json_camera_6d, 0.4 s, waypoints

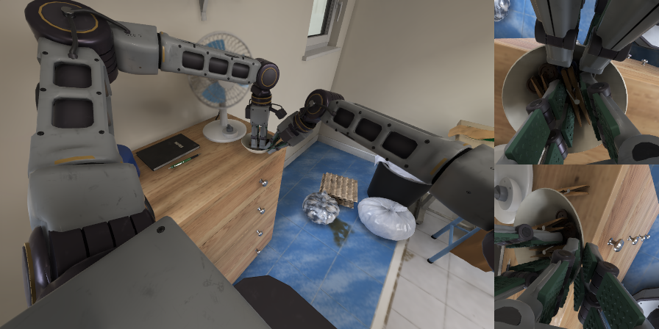R 92 -66 659, -45 36 82, 61 79 -1, 6. L 44 -85 681, 0 76 65, -20 63 -75, 19. Camera 454, 0 -77 -64
{"right": {"position": [0.092, -0.066, 0.659], "rotation": [0.654, -0.488, 0.579, 0.607, 0.795, -0.015], "gripper": 0.006}, "left": {"position": [0.044, -0.085, 0.681], "rotation": [0.981, 0.130, -0.146, -0.196, 0.634, -0.748], "gripper": 0.019}}

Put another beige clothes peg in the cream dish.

{"right": {"position": [0.092, -0.066, 0.659], "rotation": [0.654, -0.488, 0.579, 0.606, 0.795, -0.014], "gripper": 0.000}, "left": {"position": [0.044, -0.099, 0.672], "rotation": [0.981, 0.130, -0.146, -0.195, 0.634, -0.748], "gripper": 0.019}}
